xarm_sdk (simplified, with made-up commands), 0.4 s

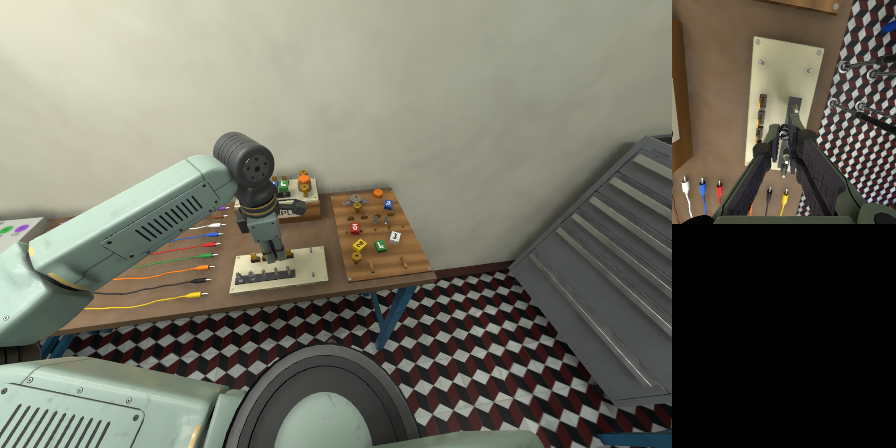R 561 95 85, 1 0 -100, -98 -18 -1, 10. Base. Head -7 47. Camera 235 -10 516, 68 -8 -73, -12 -99 0
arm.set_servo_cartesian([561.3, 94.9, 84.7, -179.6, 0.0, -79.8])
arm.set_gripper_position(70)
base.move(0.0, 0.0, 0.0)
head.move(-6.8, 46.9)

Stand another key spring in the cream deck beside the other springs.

arm.set_servo_cartesian([546.9, 132.6, 78.0, -180.3, 0.5, -88.2])
arm.set_gripper_position(46)
base.move(-0.1, 0.2, 0.0)
head.move(-6.8, 46.8)
